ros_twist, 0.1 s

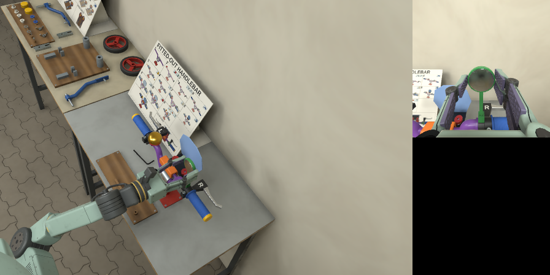R 706 215 330, 100 1 0, 1 -100 0, 54. Base. Camera 304 -256 1263, 44 45 -78, 82 -55 14

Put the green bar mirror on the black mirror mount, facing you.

twist: {linear: {x: -0.002, y: -0.005, z: -0.018}, angular: {x: 0.00, y: 0.00, z: 0.00}}
gripper: {position: 0.045}
cmd_vel: {linear: {x: 0.000, y: 0.000}, angular: {z: 0.00}}
